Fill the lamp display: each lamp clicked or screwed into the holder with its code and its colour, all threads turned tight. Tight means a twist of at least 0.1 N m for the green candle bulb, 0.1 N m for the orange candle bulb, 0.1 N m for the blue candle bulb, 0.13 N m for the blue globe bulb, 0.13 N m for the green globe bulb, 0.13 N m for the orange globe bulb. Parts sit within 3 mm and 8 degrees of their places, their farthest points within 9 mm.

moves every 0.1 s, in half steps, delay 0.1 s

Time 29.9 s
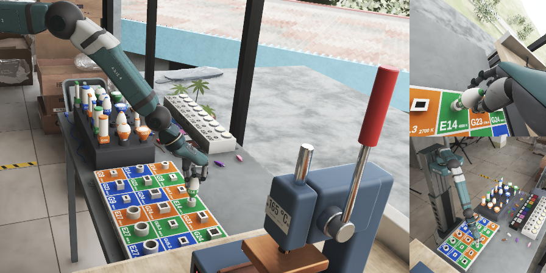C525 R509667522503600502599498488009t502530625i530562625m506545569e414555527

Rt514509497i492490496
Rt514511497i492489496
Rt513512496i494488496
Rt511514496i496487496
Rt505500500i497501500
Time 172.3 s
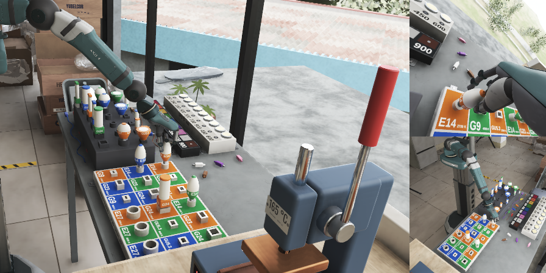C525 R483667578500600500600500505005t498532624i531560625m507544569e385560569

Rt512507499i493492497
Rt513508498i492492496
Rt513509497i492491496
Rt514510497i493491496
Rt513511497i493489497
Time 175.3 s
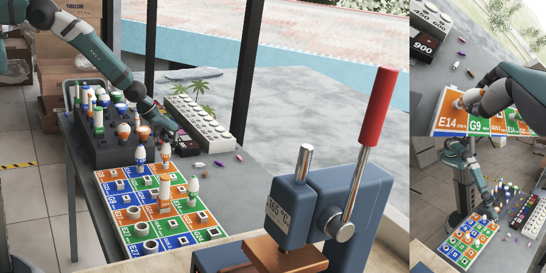C525 R483667578500600500600500505019t514523625i515570625m507544570e385560569

Rt489500500i510499500
Rt484506500i515494500
Rt484509499i514492499
Rt492510499i507491499
Rt502511500i499490499
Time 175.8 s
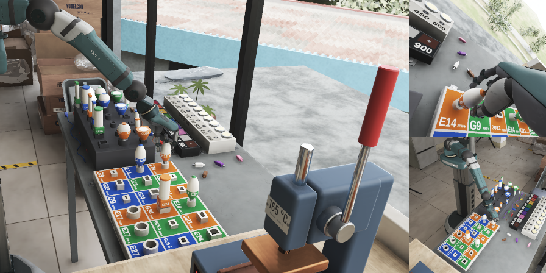C525 R483667578500600500600500505013t496527624i532565625m507544570e385560569

Rt509513500i493488498
Rt510512499i492488497
Rt510505500i494491497
Rt511505500i494491497
Rt512505499i493491496
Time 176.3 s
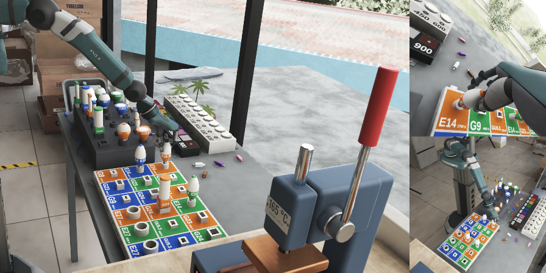C525 R483667578500600500600500505005t499533624i530561625m507544569e385560569

Rt513507498i493491496
Rt513508498i492491496
Rt513509497i492490496
Rt513511497i493489496
Rt512512496i495488496
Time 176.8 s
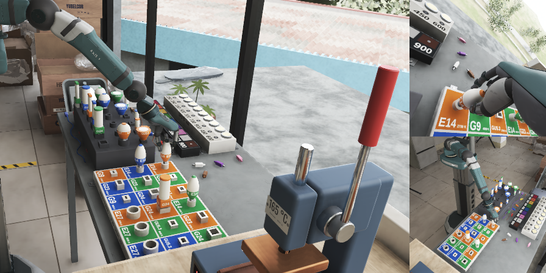C525 R483667578500600500600500505015t508526624i520567626m507544570e385560569

hold
Rt503497500i498502500
Rt501495500i500504500
Rt498495500i502504500
R500500500t492498500i508501500
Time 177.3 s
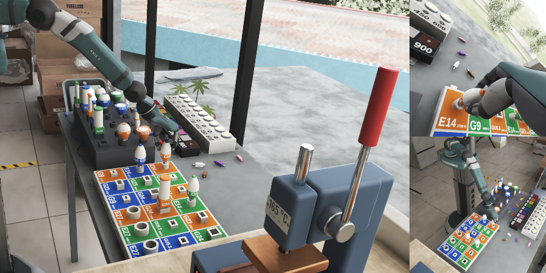C525 R483668578500600500600500505021t514522624i515571625m507544570e385560569

Rt485503500i514496500
Rt484508500i516492500
Rt489510500i510491500
Rt498511500i502491499
Rt507513499i495488497
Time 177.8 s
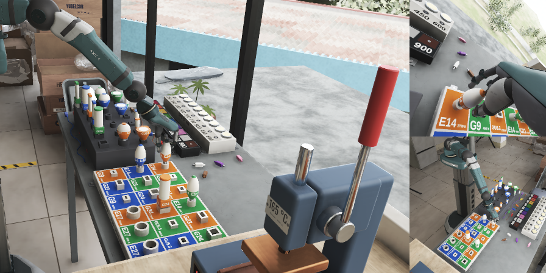C525 R483668578500600500600500505011t496528625i533563626m507544570e385560569

Rt510513499i492487496
Rt511507500i493490497
Rt510505500i493491497
Rt511505499i493492496
Rt512506498i492491496
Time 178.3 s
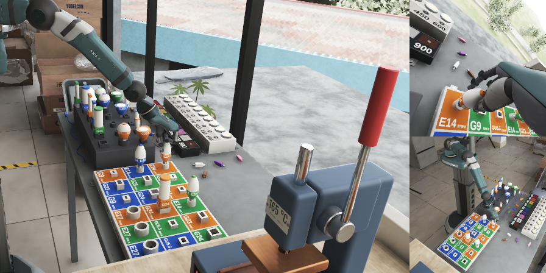C525 R483667578500600500600500505006t500532625i530562625m507544569e385560569

Rt513508498i492491496
Rt513509497i492490496
Rt513511497i493489496
Rt512512496i495488496
Ri497487496
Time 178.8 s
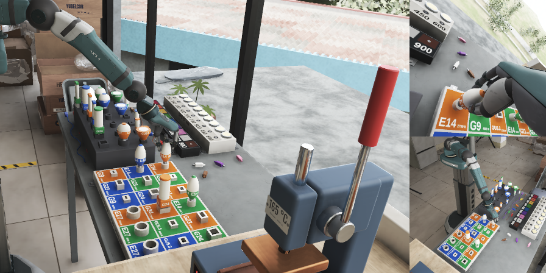C525 R483668578500600500600500505015t510526625i518567625m507544569e385560569

Rt503499500i498501500
Rt501496500i499504500
Rt500495500i500504500
R500500500t495497500i505502500
Rt488501500i512498500
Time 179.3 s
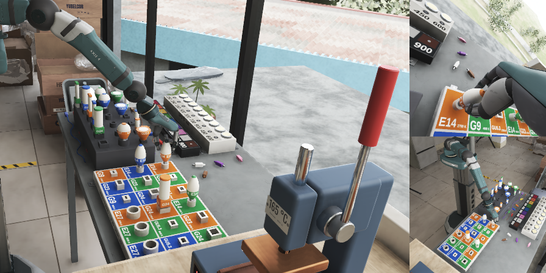C525 R483668578500600500600500505022t514521624i515572625m507544570e385560569

Rt483507500i516493500
Rt485509500i513492500
Rt494510499i505491499
Rt504512499i497489498
Rt511513499i493487497
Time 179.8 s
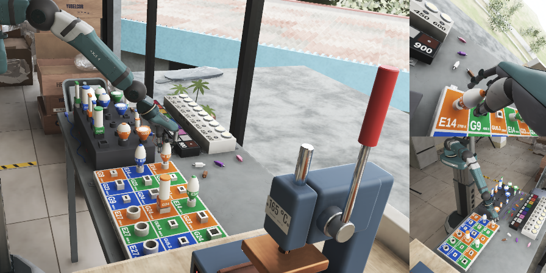C525 R483668578500600500600500505008t495531624i533562625m507544570e385560569

Rt512507500
Ri494491497
Rt511505500i493492497
Rt512506499i493492496
Rt513507498i492492496
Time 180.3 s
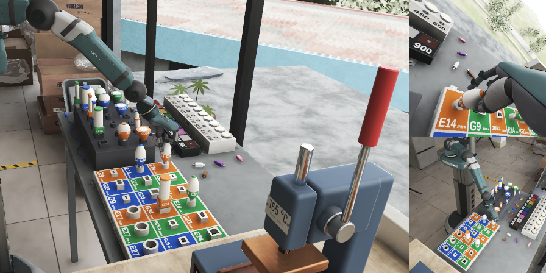C525 R483667578500600500600500505007t500531624i529562625m507544570e385560569

Rt513508498i492491496
Rt513510497i492490496
Rt513511497i494489496
Ri496488496
Rt505499500i497500500
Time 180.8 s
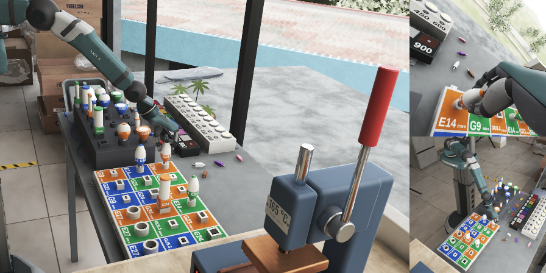C525 R483668578500600500600500505016t511525624i518567625m507544570e385560569

Rt502497500i498503500
Rt501495500i499504500
R500502500t498497500i503503500
Rt491500500i509500500
Rt485505500i515495500
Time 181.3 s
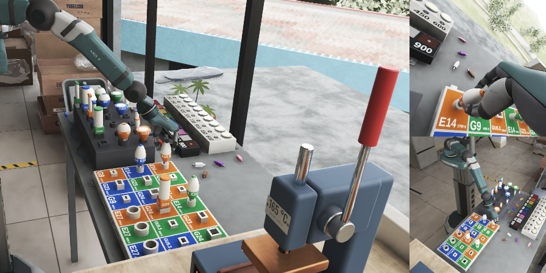C525 R483668578500600500600500505023t512521625i517572625m507544569e385560569

Rt484508500i515492500
Rt491509499i509491499
Rt500511499i500490498
Rt508513499i494488497
Rt510512499i492488497
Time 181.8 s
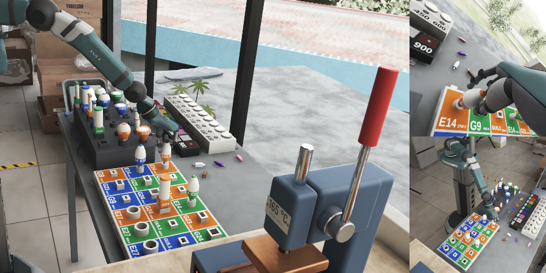C525 R483668578500600500600500505006t497532624i532561624m507544569e385560569

Rt511508500i493491498
Rt512507500
Rt512507499i493491496
Rt513508498i493491496
Rt513509498i492491496
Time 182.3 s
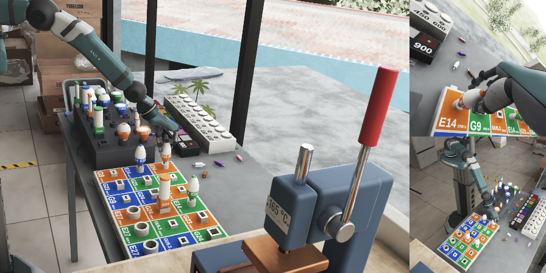C525 R483668578500600500600500505010t501529625i528563625m507544570e385560569

Rt513511497i492490496
Rt513512497i493489496
Rt512513496i495488496
Ri497487496
Rt503499500i498502500
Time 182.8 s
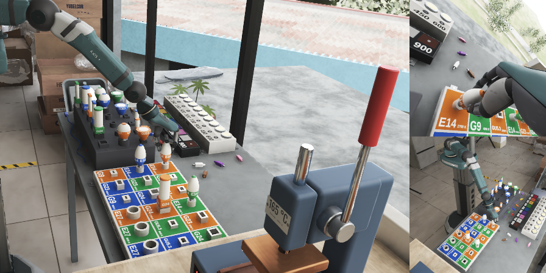C525 R483668578500600500600500505016t513525625i516567625m507544570e385560569

Rt500496500i499505500
Rt499496500i501504500
Rt493498500i506502500
Rt486502500i513497500
Rt483507500i516493500
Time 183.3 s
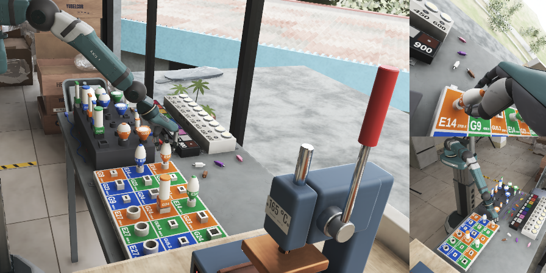C525 R483668578500600500600500505022t510521625i519572625m507544570e385560569

Rt488510500i512491500
Rt497510499i504491499
Rt506512499i496489498
Rt510513499i492487497
Rt511508500i493490497
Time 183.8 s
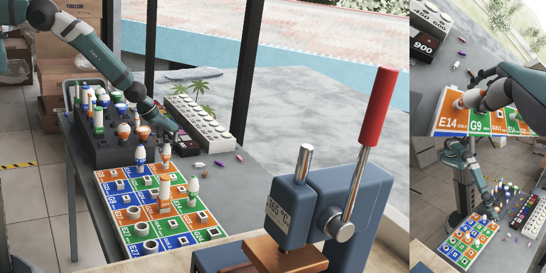C525 R483668578500600500600500505006t498532624i532561625m507544570e385560569

Rt512507500
Rt512507499i494491496
Rt513508498i493491496
Rt514509498i492491496
Rt514510497i492491496
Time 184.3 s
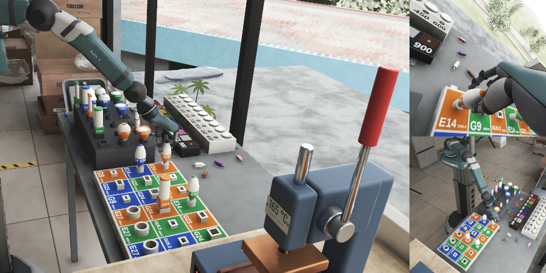C525 R483668578500600500600500505011t502528624i528564625m507544569e385560569

Rt513511497i492490496
Rt512512496i493488496
Rt510513496
Rt504499500i497500500
Rt501497500i499503500
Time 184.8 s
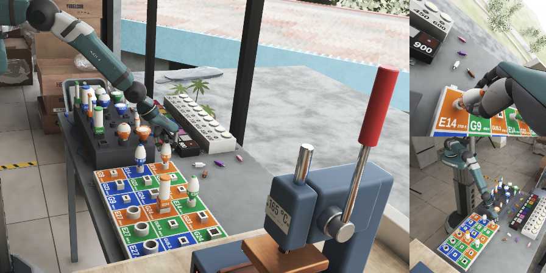C525 R483668578500600500600500505017t514524624i515568625m507544569e385561569

Rt500496500i500504500
Rt496497500i504503500
Rt490501500i511499500
Rt484506500i515494500
Rt484509500i514492500
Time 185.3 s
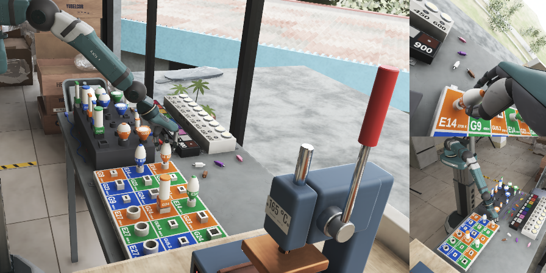C525 R483668578500600500600500505021t507521624i523571625m507544570e385560569

Rt492509499i507492499
Rt502511500i499490499
Rt509513499i493487497
Rt511512499i493488497
R499502498t512507500i494491497
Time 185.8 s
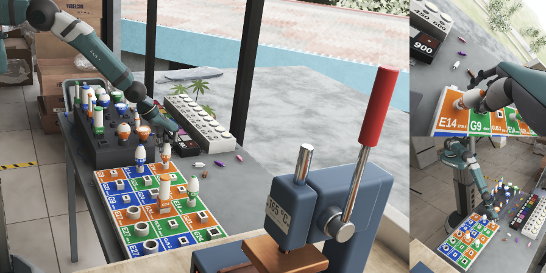C525 R483668578500600500600500505005t497532624i531560625m507544570e385560569

Rt512507500i494491497
Rt513507499i493492496
Rt513508498i492492496
Rt514509498i491491496
Rt514510497i492490496
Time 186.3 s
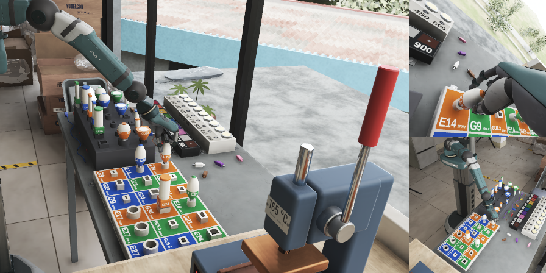C525 R483668578500600500600500505012t503528624i526565625m507544570e385560569

Rt513512497i493489496
Rt511513496i495488496
hold
Rt502498500i498502500
Rt500495500i500504500
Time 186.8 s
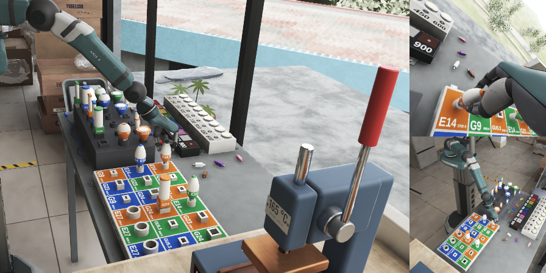C525 R483668578500600500600500505016t515525624i515568625m507544570e385561569

Rt498496500i502504500
Rt492498500i508501500
R500500500t485503500i514496500
Rt483508500i515492500
Rt489510500i510491500
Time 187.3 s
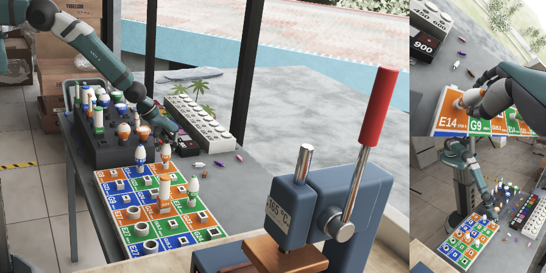C525 R483668578500600500600500505020t503522625i527569625m507544570e385561569

Rt498511499i502491499
Rt507513499i495489498
Rt511513499i493487497
Rt512507500i494490497
Ri494491497
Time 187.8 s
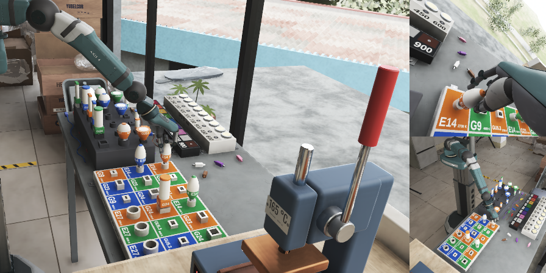C525 R483668578500600500600500505005t498533624i531561625m507544570e385561569

Rt512507499i492491496
Rt513507498i492492496
Rt514508498i492491496
Rt514510497i492490496
Rt514511497i493489496
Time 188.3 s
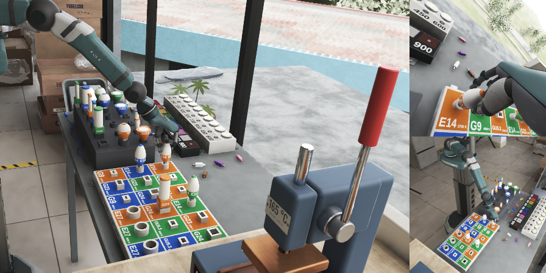C525 R483668578500600500600500505013t504527624i524565625m507544570e385561569

Rt512513497i494488496
Rt510513496
Rt503499500i497501500
Rt501496500i499504500
Rt500496500i500504500
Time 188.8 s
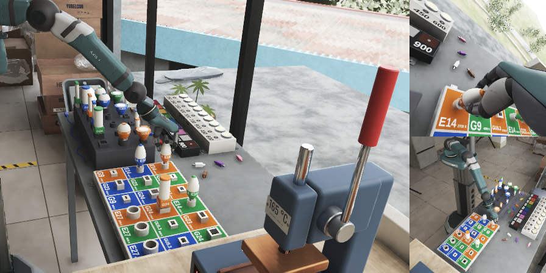C525 R483668578500600500600500505018t514523625i515569625m507544570e385561569

Rt495498500i505502500
Rt488502500i512498500
Rt484506500i516493500
Rt486509499i514492499
Rt495510499i506491499
